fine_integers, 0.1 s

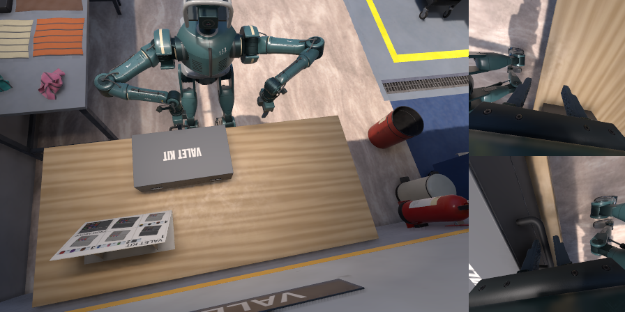R 368 -193 92, 26 0 -97, -97 -1 -26, 26. L 365 249 195, 2 -1 -100, 100 1 2, 60. Base. Camera 942 -106 1287, -30 14 -94, 16 98 10
36840,-19259,9193,-20948,20682,-2733,2571,36518,24877,19523,21962,22200,92,6027,0,0,0

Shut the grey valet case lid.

36523,-19274,10593,-20929,20658,-2712,2570,36511,24877,19504,21962,22200,93,6027,12,-6,-1
